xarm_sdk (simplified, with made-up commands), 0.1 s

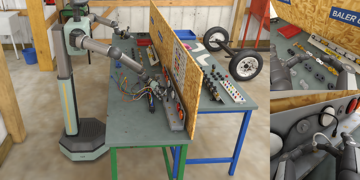R 779 -426 58, 75 -54 -39, -58 -82 2, 7, tips 0 -13 131, 23 78 145, 0 11 133, -23 78 145. L 561 517 227, 73 50 -47, 57 -82 1, 25, tips 0 23 129, 23 -102 129, 0 -20 131, -23 -103 129. Base. Camera 429 -2123 1057, 5 87 -49, 100 -5 0
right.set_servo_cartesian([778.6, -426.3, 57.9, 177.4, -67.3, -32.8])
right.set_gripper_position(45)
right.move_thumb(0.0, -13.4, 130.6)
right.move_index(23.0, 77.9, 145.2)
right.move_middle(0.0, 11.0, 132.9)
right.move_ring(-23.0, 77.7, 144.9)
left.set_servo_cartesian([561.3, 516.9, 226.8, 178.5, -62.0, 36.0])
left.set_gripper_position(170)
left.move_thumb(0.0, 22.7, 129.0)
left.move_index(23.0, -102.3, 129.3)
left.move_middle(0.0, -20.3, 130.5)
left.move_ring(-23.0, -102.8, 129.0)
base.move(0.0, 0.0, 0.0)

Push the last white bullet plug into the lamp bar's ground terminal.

right.set_servo_cartesian([777.5, -425.8, 50.5, 177.3, -67.7, -32.4])
right.set_gripper_position(0)
right.move_thumb(0.0, 11.5, 109.4)
right.move_index(23.0, 77.8, 145.3)
right.move_middle(0.0, -26.0, 96.6)
left.set_servo_cartesian([561.8, 516.4, 226.9, 178.5, -62.0, 35.9])
left.set_gripper_position(171)
left.move_thumb(0.0, 23.0, 129.2)
left.move_index(23.0, -101.8, 129.5)
left.move_middle(0.0, -20.4, 130.5)
left.move_ring(-23.0, -102.9, 128.7)
